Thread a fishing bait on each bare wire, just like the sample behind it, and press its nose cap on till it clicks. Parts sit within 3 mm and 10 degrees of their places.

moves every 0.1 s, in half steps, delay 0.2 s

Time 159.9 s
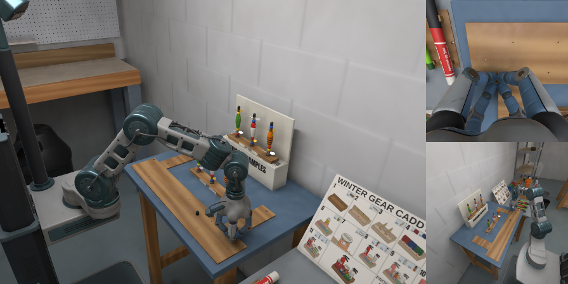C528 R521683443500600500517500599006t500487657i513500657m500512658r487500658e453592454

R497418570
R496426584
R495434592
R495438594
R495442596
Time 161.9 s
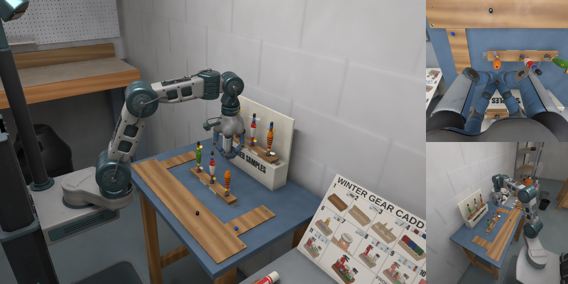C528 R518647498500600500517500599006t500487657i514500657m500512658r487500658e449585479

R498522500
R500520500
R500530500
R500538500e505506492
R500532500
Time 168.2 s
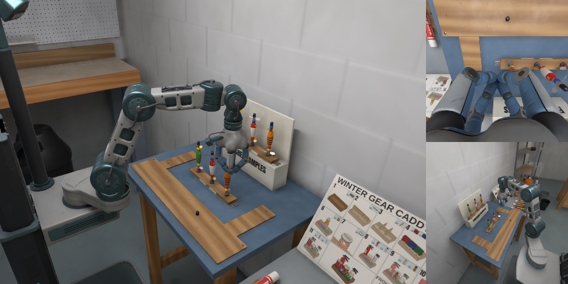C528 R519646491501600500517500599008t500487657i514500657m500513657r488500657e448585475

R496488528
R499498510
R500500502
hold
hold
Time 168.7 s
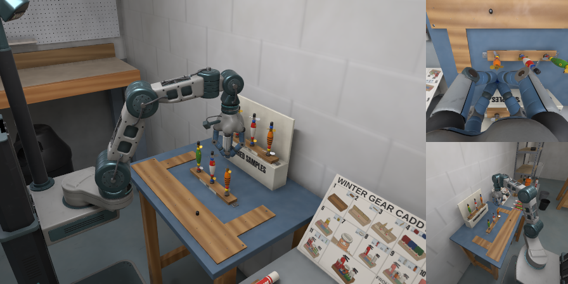C528 R518642498500600500517500599008t500487657i514500657m500513657r488500657e449585479

R502520498
R502538498
R502538500
R500528502
R500522502
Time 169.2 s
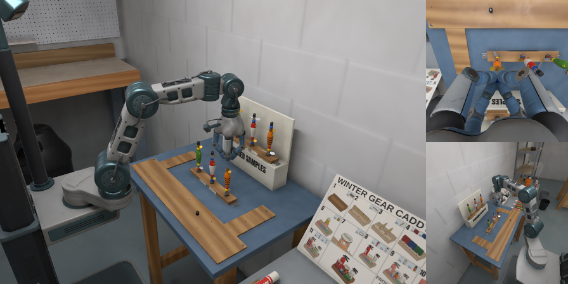C528 R518647498500600500517500599008t500487657i514500657m500513657r488500657e449585478

R500520500
R500522498
R500524500
R500518500
R500506500
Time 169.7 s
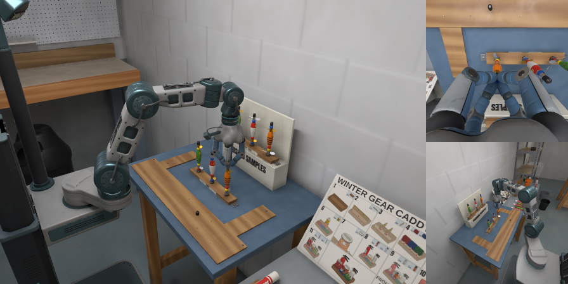C528 R518654498500600500517500599008t500487657i514500657m500513657r488500657e449585478

hold
hold
hold
R500498500t500502499i496500498m501497498r503500498
R500494500t500499500i499500500m500499500r499500500
R498484500t500498500i502500500m500502500r498500500
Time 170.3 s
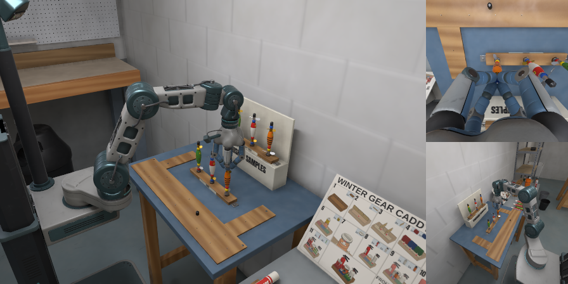C528 R518655498500600500517500599008t500486657i514500657m500513657r488500657e449585478

R494476496t500496500i504500500m500504500r496500500
R476476478500492500500t500494500i506500500m500507500r493500500
R455486457500484500500r494500500
R436508441500478500500i503500500m500503500
R429532435500474502500m500501500
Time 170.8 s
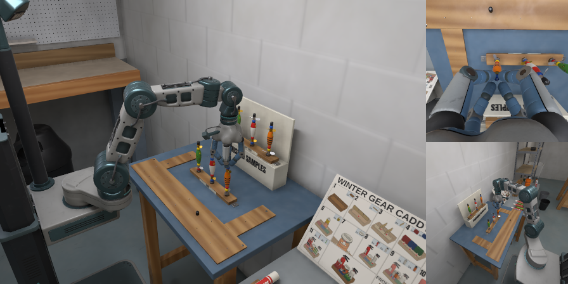C528 R513650493501600500511500599021t500480657i520500657m500520658r481500657e443583474

R429552435500470502500
R432562439500470500500
R442568448500472500500
R453568457500476500500
R468556470500482502500
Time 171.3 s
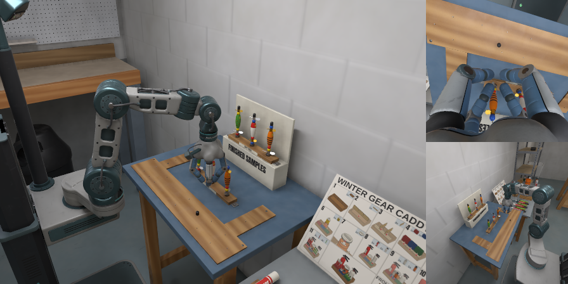C528 R497662478501600500487500599023t500479657i521500657m500521658r479500657e427579463

R479536482500488502500
R490518493
R498506498
hold
hold
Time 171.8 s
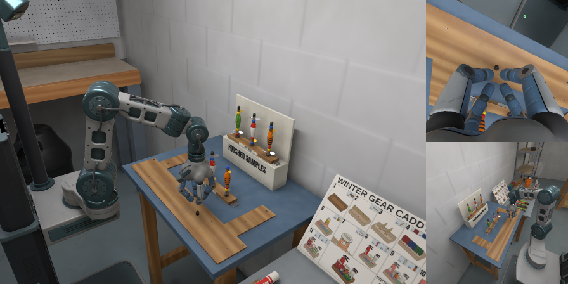C528 R490673472500600500475500597023t500479657i521500657m500521658r479500657e425579461

R500508500
R500520500500498500500
R500538500500496500500
R502552500500494498500
R500554500
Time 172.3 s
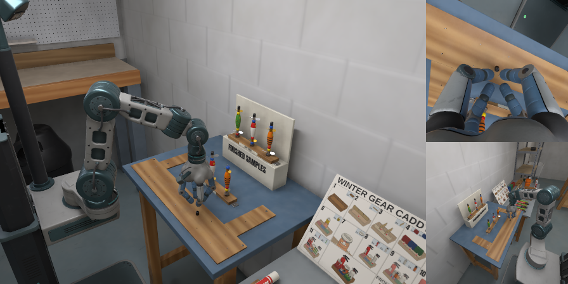C528 R490678472500600500474500597023t500479657i521500657m500521658r479500657e427580461

R500546500500498500500
R500532500
R500520500t500504500i495500500m500495500r505500500e508508495
R500510500
R498504500t500504500m500495500
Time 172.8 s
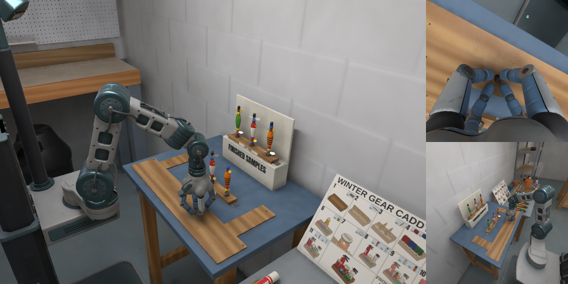C528 R491689472500600500472500596021t500480657i520500657m500520658r480500657e433582461

R500504500t500504500i495500500m500495500r505500500
Rt500504500i495500500m500495500r504500500
Rt500504500m500495500r504500500
Rt500501500i498500499m500498499r502500499
Rt500503498i493500496m500493496r507500496
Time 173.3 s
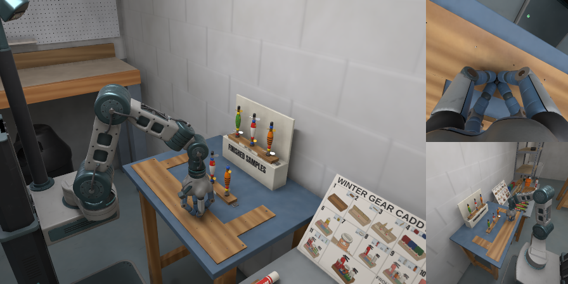C528 R491688472500600500472500596010t500485658i514500658m500514658r486500658e433582461

Rt500504497i492500495m500492495r508500495
Ri493500496
Rm500494497r507500497
R500502500
R500496500
R500486500
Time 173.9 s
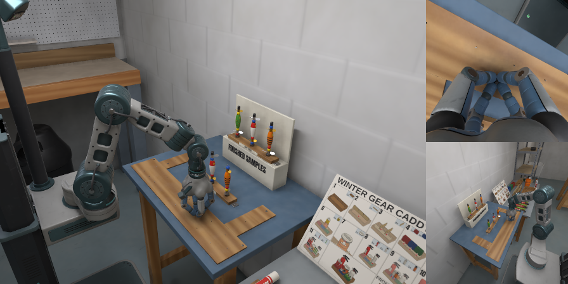C528 R491689472500600500472500596008t500486657i514500657m500513657r487500657e433582461

R502464502500504500500
R506440506500508500500
R517420517500516500500
R530408528500522500500
R543408539500524500500
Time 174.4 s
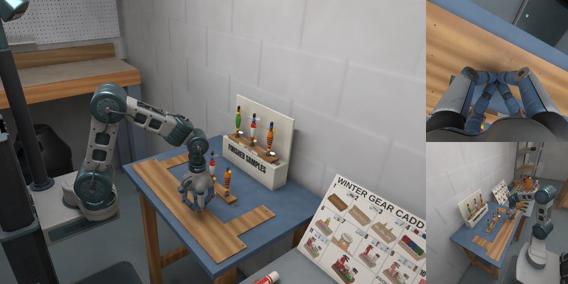C528 R492679473500600500476500597008t500486657i514500657m500513657r486500657e428580461

R553414548500526502500
R558420554500526502500
R562424559500524500500
R562428559500524500500
R562436559500524500500
